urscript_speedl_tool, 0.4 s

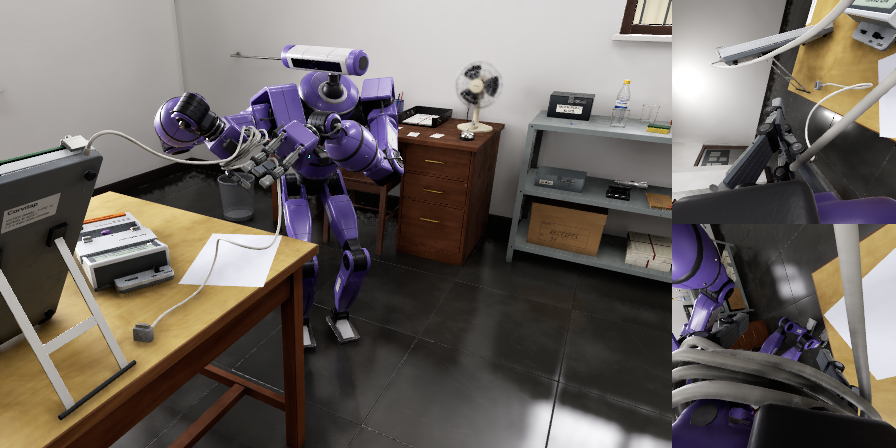R -204 398 1291, 59 71 39, -68 70 -24, 105. L -171 336 1044, -59 29 -75, -25 82 52, 0. Camera 1376, 0 40 92, 100 -1 0

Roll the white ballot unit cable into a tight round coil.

speedl(in_tool([0.028, 0.139, -0.028, -0.52, 0.41, 0.26]), a=5) # right
rq_move(39) # right
speedl(in_tool([0.049, -0.014, -0.060, 0.58, -0.15, -0.01]), a=5) # left
rq_move(255) # left
